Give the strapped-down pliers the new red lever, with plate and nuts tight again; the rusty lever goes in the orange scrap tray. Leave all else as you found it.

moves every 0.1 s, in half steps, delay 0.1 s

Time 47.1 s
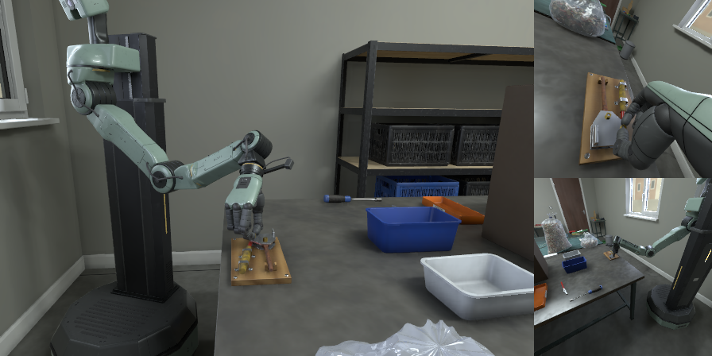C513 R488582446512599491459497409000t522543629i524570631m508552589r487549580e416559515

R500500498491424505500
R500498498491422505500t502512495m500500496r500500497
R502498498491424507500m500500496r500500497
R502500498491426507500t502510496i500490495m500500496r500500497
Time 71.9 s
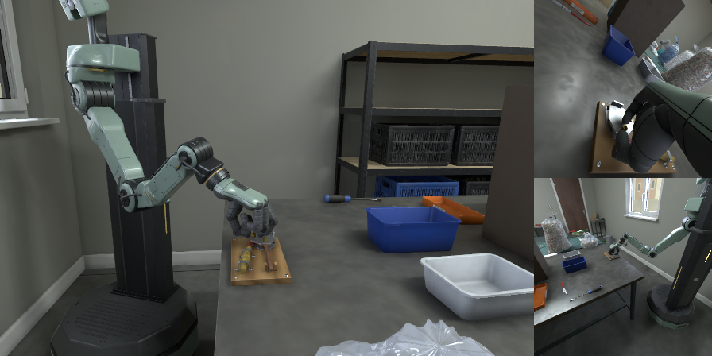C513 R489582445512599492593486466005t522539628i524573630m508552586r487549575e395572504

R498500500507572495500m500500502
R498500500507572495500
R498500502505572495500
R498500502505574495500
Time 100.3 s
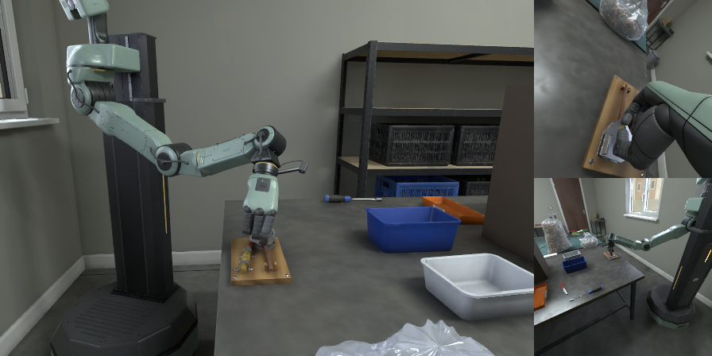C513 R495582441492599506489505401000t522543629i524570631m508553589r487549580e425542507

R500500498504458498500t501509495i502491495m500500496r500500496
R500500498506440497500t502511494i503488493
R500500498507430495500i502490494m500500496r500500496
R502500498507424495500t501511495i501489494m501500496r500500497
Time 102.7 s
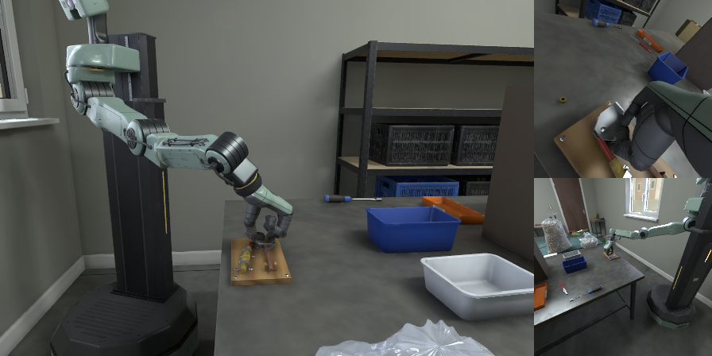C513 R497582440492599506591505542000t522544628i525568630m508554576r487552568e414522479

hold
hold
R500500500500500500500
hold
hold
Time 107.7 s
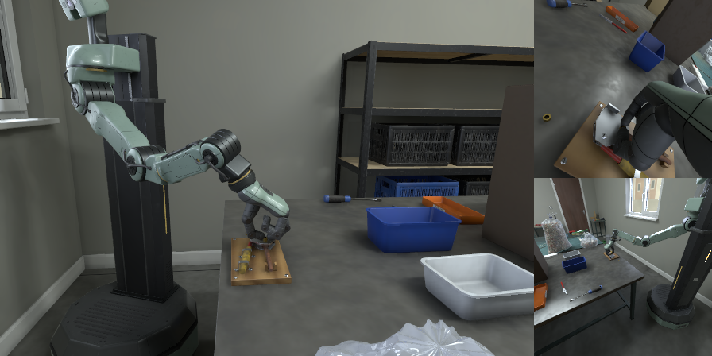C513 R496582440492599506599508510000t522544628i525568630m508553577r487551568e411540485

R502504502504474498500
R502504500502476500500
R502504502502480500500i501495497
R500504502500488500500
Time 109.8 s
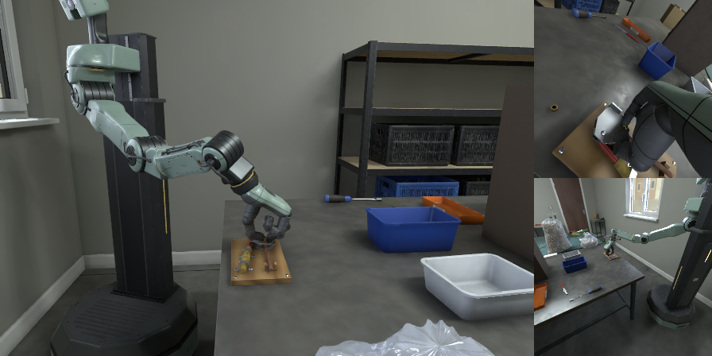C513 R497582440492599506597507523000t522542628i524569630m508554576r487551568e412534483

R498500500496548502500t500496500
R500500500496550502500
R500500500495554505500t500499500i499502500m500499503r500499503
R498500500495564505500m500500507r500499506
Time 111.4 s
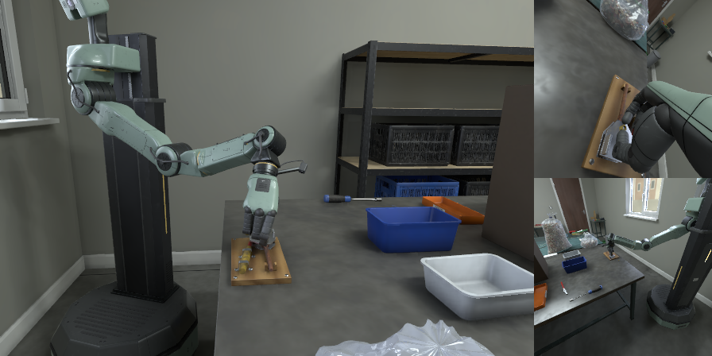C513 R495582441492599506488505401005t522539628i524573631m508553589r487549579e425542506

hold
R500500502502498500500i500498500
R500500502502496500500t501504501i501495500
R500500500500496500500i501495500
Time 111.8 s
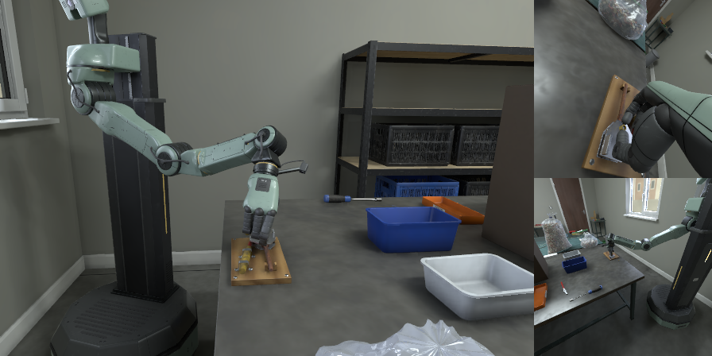C513 R495582441492599506487505401004t522539628i524572631m508553589r487549579e425542506

R500500498500492500500t500504500
R500500500502474498500t500500499i500498499
R500500500504454498500t501504497i501494497m500500498r500500498
R500502498505438495500t502509495i502490494m500500496r500500496
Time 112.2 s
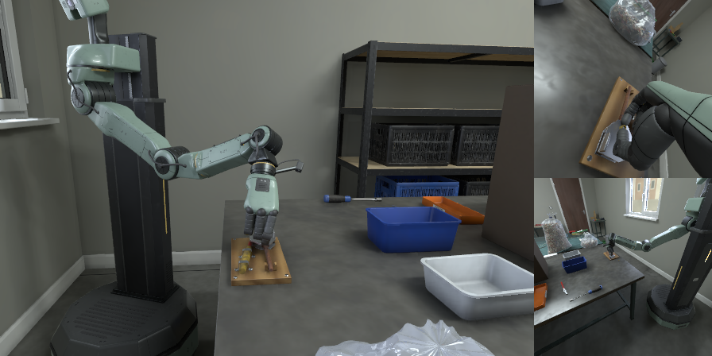C513 R495582441491599506502506400000t522542628i525569631m508553589r487549579e423545507

R500502498507428495500t501510495i502489494
R500500498507424495500m500500496r500500497
R502500500507422495500t501509497m500500496r500500497
R502500500507420495500t501508497m500500496r500500497
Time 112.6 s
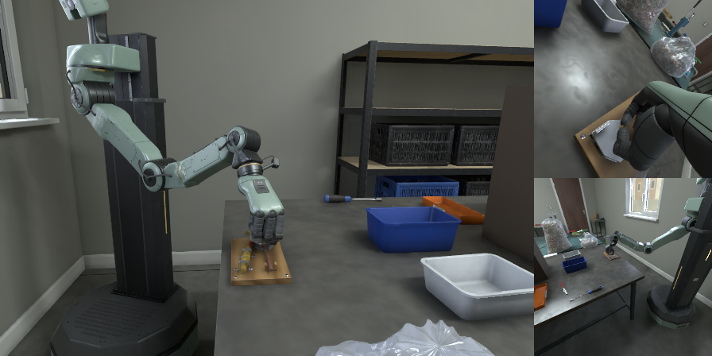C513 R495582440491599506548509413000t523544627i525568630m508553585r487549575e414554504

R502502500507420493500i502491495m500500496r500500497
R502502500507422493500t501507497m500500496r500501497
R502502500507424495500t501506498i501492496r500501497
R502502500508430497500t501505498m500500497r500501497
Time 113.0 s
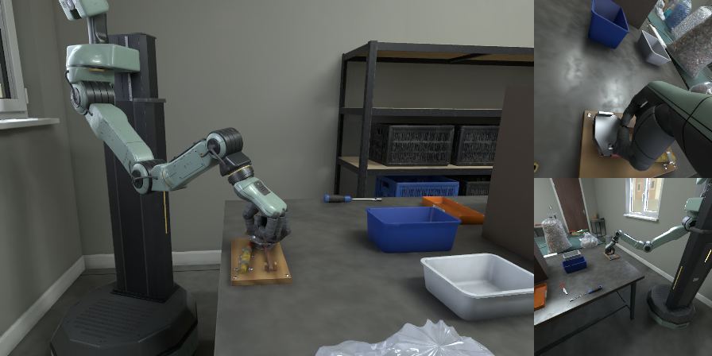C513 R496582440492600505592510463000t522544628i526568631m508553579r487550571e409554496

R502502502508438497500i501493496m500501497r500501497
R502502502505444495500
R502502502505446495500i501494497r499502499
R500502502506456497500
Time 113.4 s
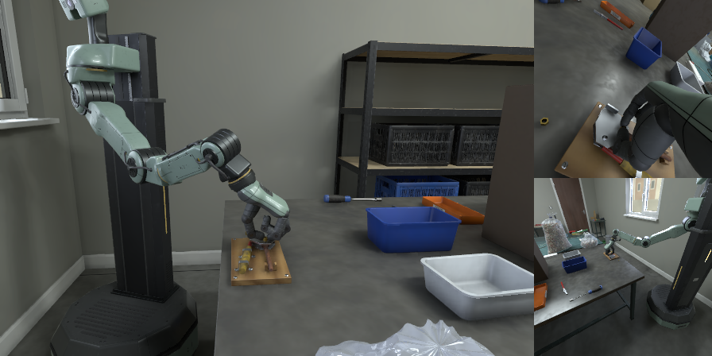C513 R496582440492599505599508510000t522543628i525567630m508554576r487551568e410543487

R500502502504468498500
R502502500502474498500
R502502500502476500500
R500502500502480500500
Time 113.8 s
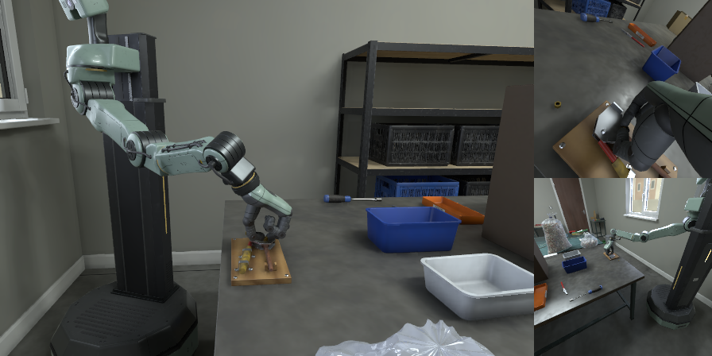C513 R497582440492599506594506533000t522543628i525567631m508554575r486552568e413531481

R500502500500488498500
hold
hold
R500502500500504502500t500503499i501496498
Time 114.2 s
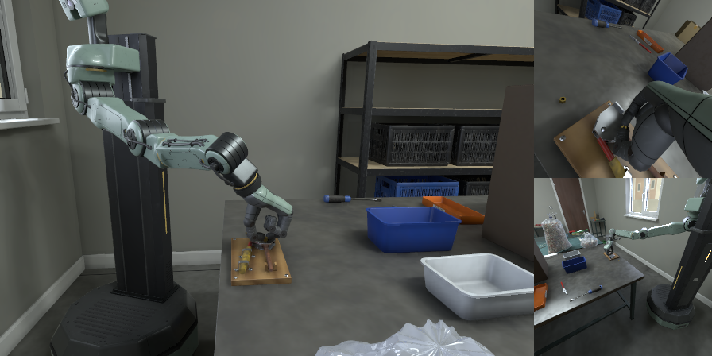C513 R497582440492600506590505542000t523543628i525567631m508554575r486552568e414523479

R500502500500506502500t500501500i500499500
R500502500498514500500t500499500i500501500
R500502500498526500500
R500502500498530502500t500499500i500501500
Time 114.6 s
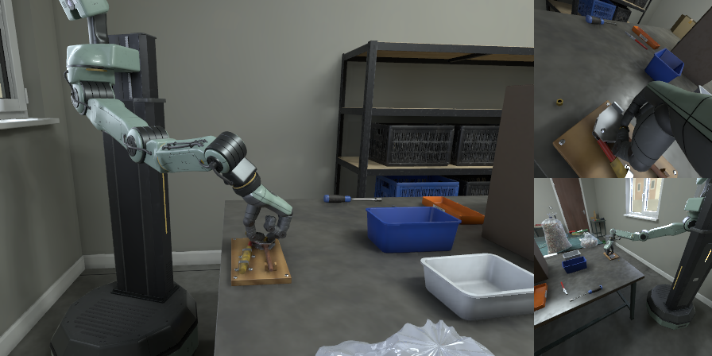C513 R497582440492599506593506537000t522542628i525568631m508554575r486552568e413527480

R500500500496534502500t501499500i500502500
R498500500496542502500t500496500i499504500
R498500500496548502500
R498500500496552502500t500497500
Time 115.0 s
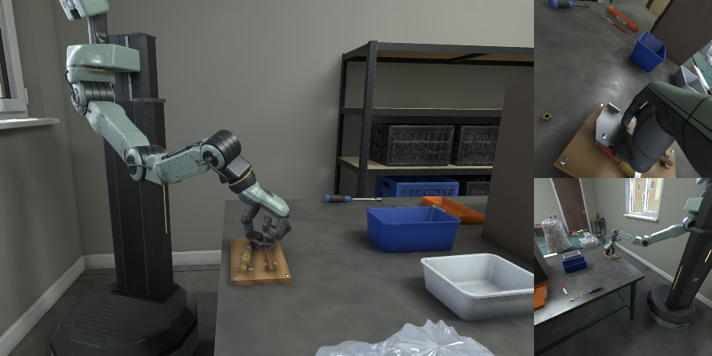C513 R496583440492599506600508506004t522539628i524571631m508554575r486552568e410541486

R498500500495554505500t500501500i500501500m500500501r500500501
R498500500495562505500i500502500m500499505r500498504
R498500500493572505500
R498500500493576507500m500499506r500498505
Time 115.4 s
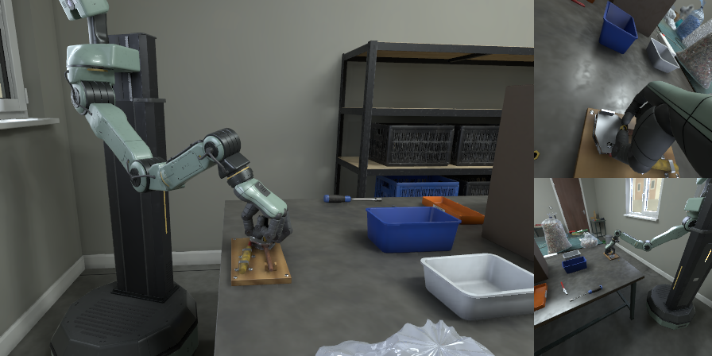C513 R496582440492599507592510461005t522539628i524573630m508553578r486551570e409552493

R498500502493578507500
R498500502493578507500
R498500502493578507500m500500501
R498500502491578507500
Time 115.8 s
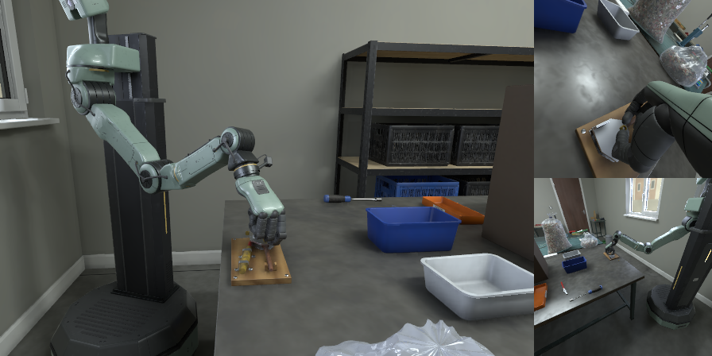C513 R496582440492599507553510416005t522539628i524574630m508552583r486550574e412555502

R498500502491578507500
R498500504493572507500
R498500502495562507500
R498498502497540504500
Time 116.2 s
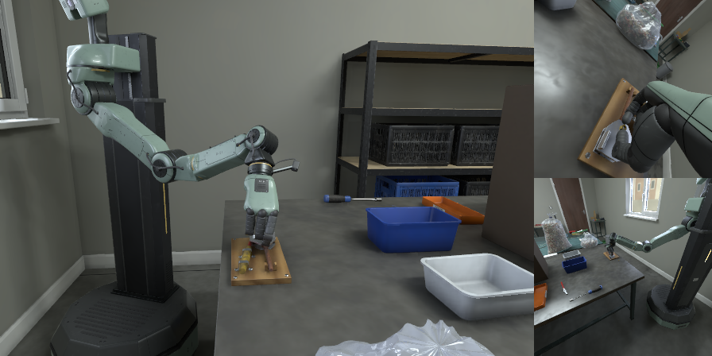C513 R495582441492600506505507400005t522539628i524574630m508552583r486550574e421547506

hold
Rm500500502r501499502
R500500500m500500504r501499504
Rt500500501i500499500m500500506r501499505
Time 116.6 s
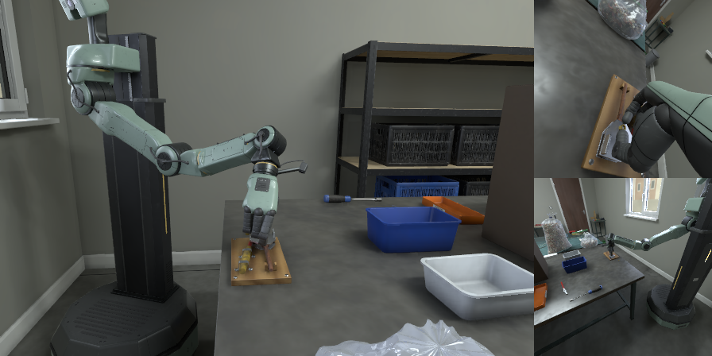C513 R495582441492599506487505401005t522539628i524574631m508552584r486549575e425542506

Rt500504501i500495500r500500504
R500500500500498500500
R500500500500496500500t500504500i501495500
R500500500500494500500t500500499i500499499
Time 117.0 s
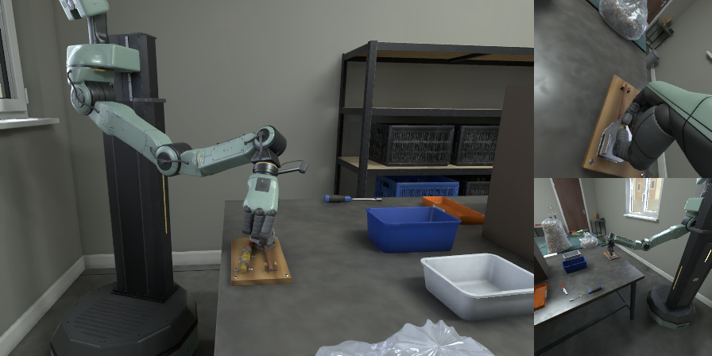C513 R495582441491599506488505401000t522542629i524570631m508552589r487549580e425542506

R500500500502480498500t500504497i501495497m500500498r500500498
R500500498504458498500t501510494i502490494m500499496r500500496
R500500498505440495500t502512494i503488493
R500500498507428495500i502489494m500500496r500500496
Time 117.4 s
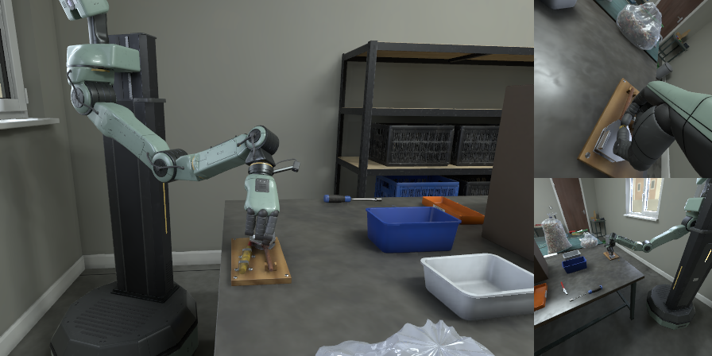C513 R495582440491599506511507401000t522544627i525568630m508552587r487549577e421547506

R502500498507424495500i502488494m500500496r500500497
R502500500507422495500t501511495i501489494m500500496r500500497
R502502500507422495500t501510496i502489495m500500496r500501497
R504502500507422495500t501509496i501490495m500500496r500501497
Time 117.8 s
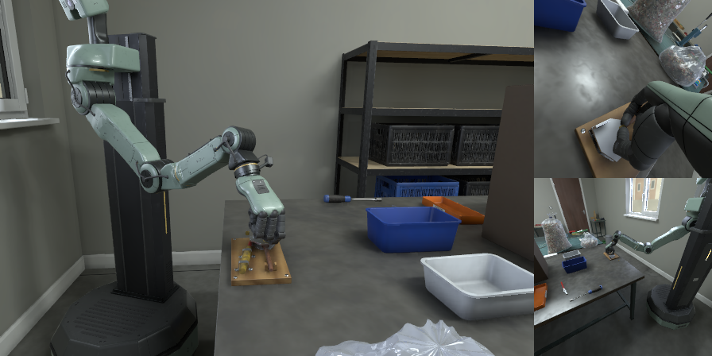C513 R495582440491599506559510420000t523544628i525568630m508552582r487549573e413555502

R502502500507422495500t501508496i501491495m500500496r500501497
R502502500507422493500t501507497i501492496m500501497r500501497
R502502500507428495500t501506497i501493496m500501498r500501497
R502502502505438495500t501506498m500502498r500501498
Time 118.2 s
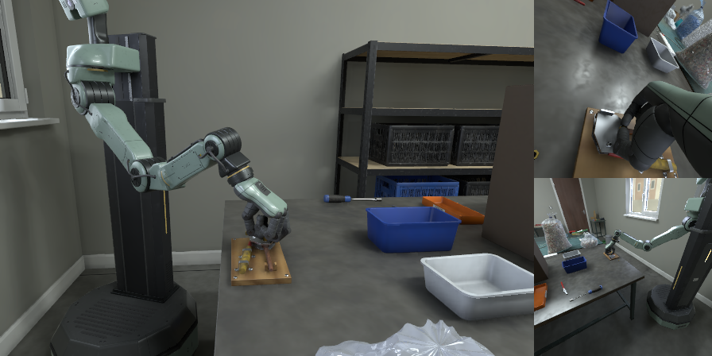C513 R496582440492599505596510474000t522544628i524568631m508553577r487550569e409552493

R502502502505444495500t501505498i501494497r500501499
R502502502506446497500
R502502502506454497500
R502502502504466498500
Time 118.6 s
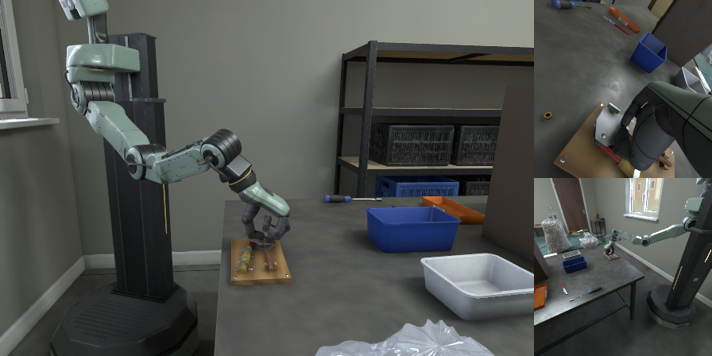C513 R496582440492599506599508513000t523544628i524568630m508554576r487551568e411541485

R502502502502472498500
R502502502502474500500
R502502502502478500500
R500502502500488500500
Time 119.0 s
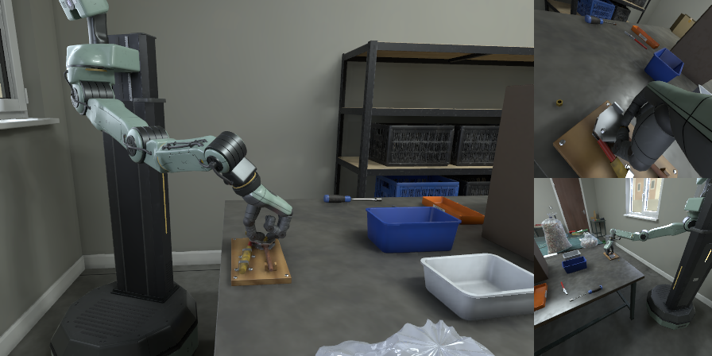C513 R497582440491599506592506538000t523543628i525567630m508554576r487552567e413527480

R500502500500496500500
hold
hold
R500502500498502500500t501504499i501496498
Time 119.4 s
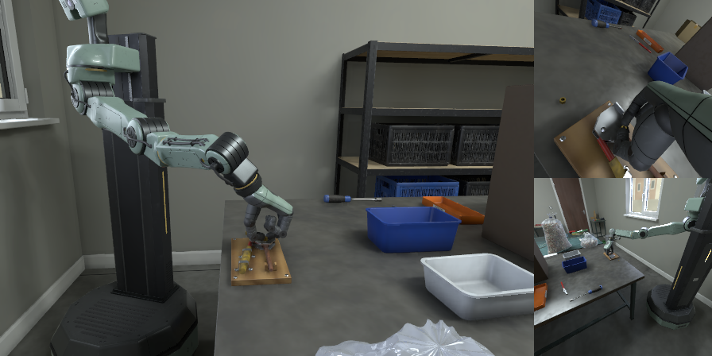C513 R497582440492599506591505542000t522543628i525567630m508554576r487552567e415521479

R500502500498506500500t500501499i500499499
R500502500498516502500t500499500i500501500
R500502500498526502500
R500502500498530502500t500499500i500501500
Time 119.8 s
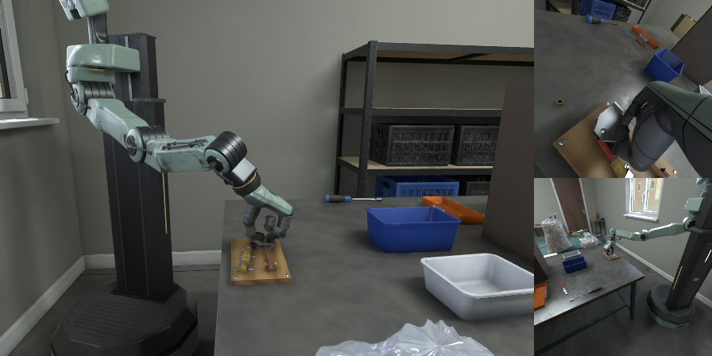C513 R497582440491599506594506535000t522542628i524568630m508554576r487552567e414527480

R498502500496534502500t500499500i500501500
R498500500496542502500t500497500i499503500
R498500500496548502500t501496500
R500500500494552503500
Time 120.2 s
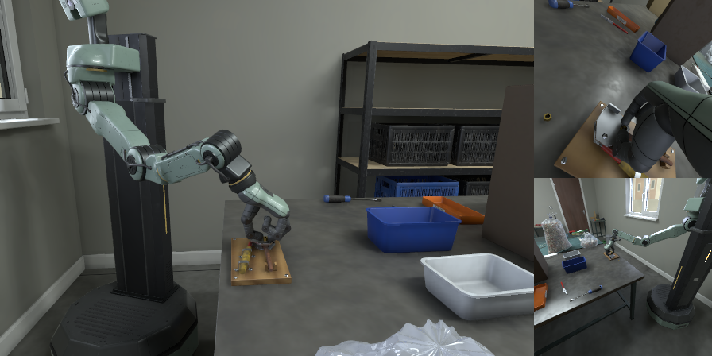C513 R496582440492599506599508506003t522540628i524570631m508554576r487552567e410541486

R500500500494554503500t500500501i500503500m500499506r500498505
R498500500495562505500m500498508r500499506
R496500500493572505500m500499508r500499506
R496500500493578505500m500500505r500499505
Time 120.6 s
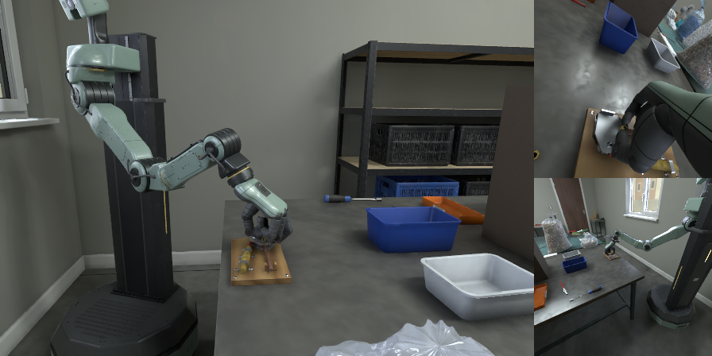C513 R496582440492599507592510461005t522539629i524573630m508552582r487550572e409552493

R498500502493578507500
R498500502493578507500m500500502
R498500502493578507500r500500501
R498500502493578507500
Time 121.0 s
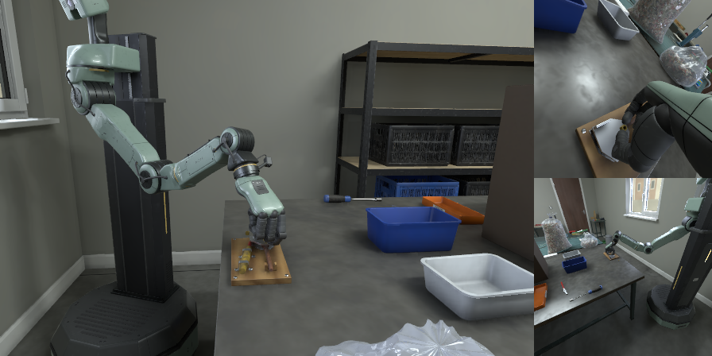C513 R495582440493599507553510416005t522539629i524574630m508553586r487549576e412555502

R498500502493576507500
R498500502493572507500
R500500502493564507500
R500498502495540505500
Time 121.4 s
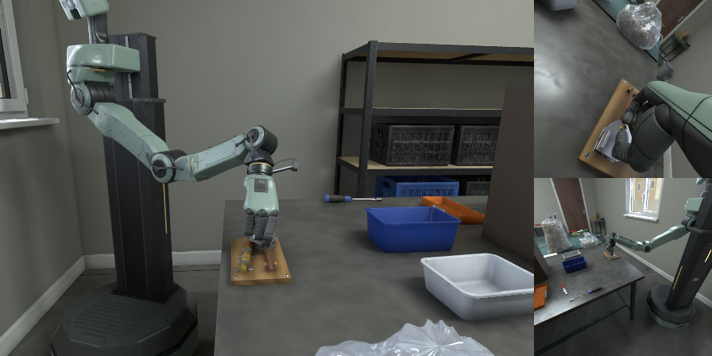C513 R495582441493600506505507400005t522539629i524574630m508552586r487549577e421548506

R498498500498514502500
Rm500500501r500499501
Rm500500502r500499502
Rt500501500i500499500m500500503r500500503
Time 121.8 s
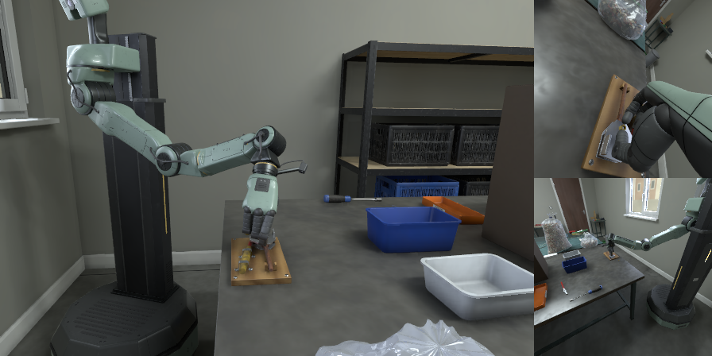C513 R495582441492600506487505401005t522539629i524574630m508552587r487549577e425542506

Rt500504500i500496500r500500502
Rt500505500i500495500
R500500500500496500500i501495500
R500500500500494500500t500500499i500499499
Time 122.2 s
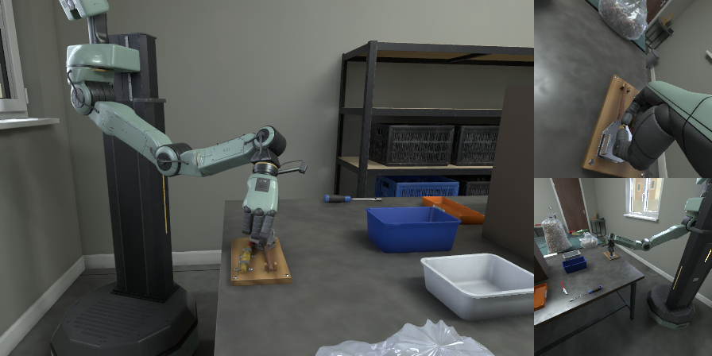C513 R495582441492599506487505401000t522542629i524571631m508552589r487548580e425542506

R500500500502478500500t501505497i501495497m500500498r500500498
R500500498504458498500t502511494i502490494m500499496r500500496
R500500498505440495500t502513493i503488493
R502500498507430495500t501511494i502489494m500500496r500500496
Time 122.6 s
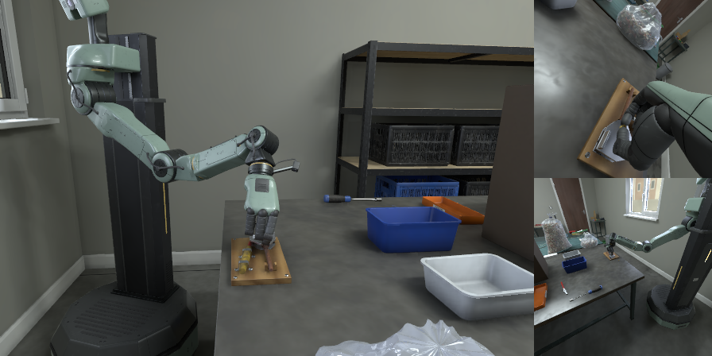C513 R495582440491599506511507401000t523544628i525568630m508552587r487548577e421547506

R502500498507424495500t501512495i502488494m500500496r500500497
R504500498507422495500t501511495m500500496r500500497
R504502500507422495500i501489494m500500496r500501497
R502502500507420495500t501509496i500491495m500500496r500501497
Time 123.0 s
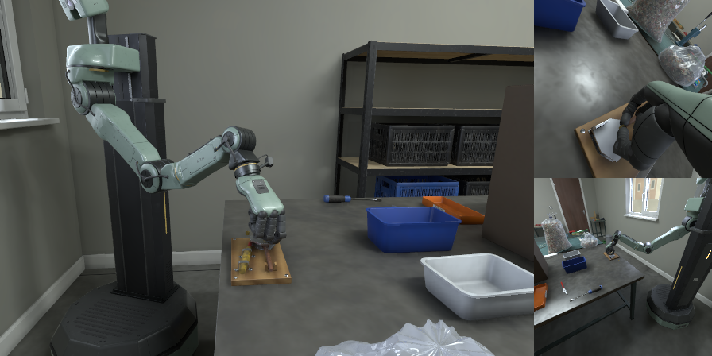C513 R495582440491599506564510424000t522544628i527568630m508552582r487548573e413555502

R502502500507422495500t501508496i500492495m500500496r500501497
R502504500507424495500t502507497i502492496m500501497r500501497
R502502500507428495500i501493496m500501498
R502502502507436495500t501506497m500502498r500501498
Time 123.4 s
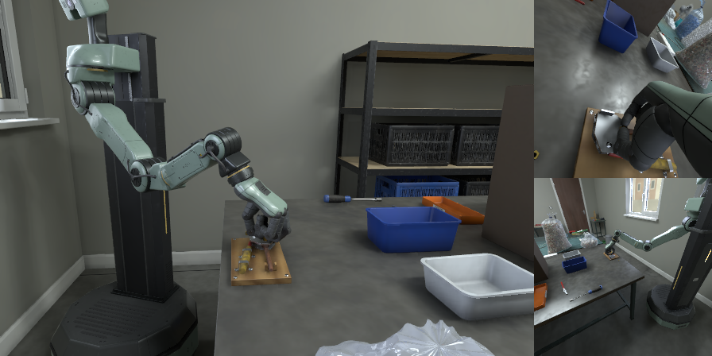C513 R496582440491599505596510474000t522544628i525568630m508553577r487550569e409552494

R502502502505444495500r500502498
R502502502506446497500
R502502502506454497500
R502502502504466498500
